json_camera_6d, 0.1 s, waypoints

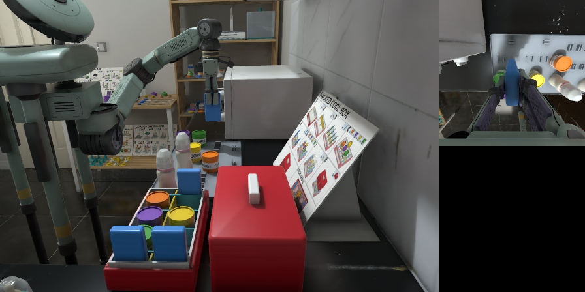R -26 -178 1150, 3 94 35, -5 35 -93, 20. Base. Camera 451, -3 -94 -35
{"arm": {"position": [-0.026, -0.178, 1.150], "rotation": [0.998, -0.011, -0.061, -0.053, 0.354, -0.934], "gripper": 0.020}, "base": [0.000, 0.000, 0.000]}

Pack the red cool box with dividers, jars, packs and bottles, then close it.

{"arm": {"position": [-0.041, -0.178, 1.101], "rotation": [0.998, -0.004, -0.065, -0.059, 0.348, -0.935], "gripper": 0.010}, "base": [0.000, 0.000, 0.000]}
